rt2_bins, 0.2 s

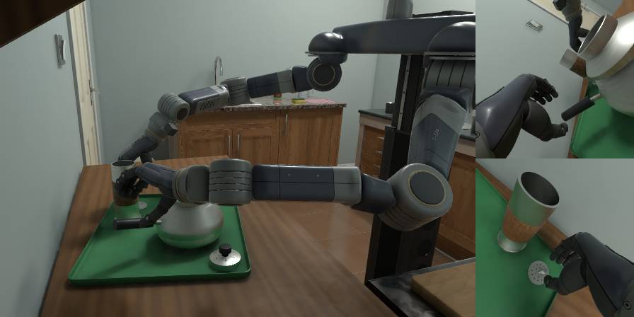R 664 -250 70, 0 0 -100, 100 -7 0, 30, tips 15 24 125, 21 69 125, 4 70 125, -13 71 122, -28 72 109. L 701 35 131, 53 -40 -75, -15 82 -55, 52, tips 15 -13 124, 21 -80 125, 4 -81 126, -12 -80 122, -28 -82 109. Base. Camera 792 684 422, -41 -87 -29, -91 42 2

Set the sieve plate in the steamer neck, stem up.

0 128 128 125 128 128 128 191 128 132 128 128 125 128 128 126 128 128 124 128 128 125 128 128 128 128 128 128 128 116 128 128 128 128 128 128 128 128 128 128 128 128 128 128 128 128 128 128
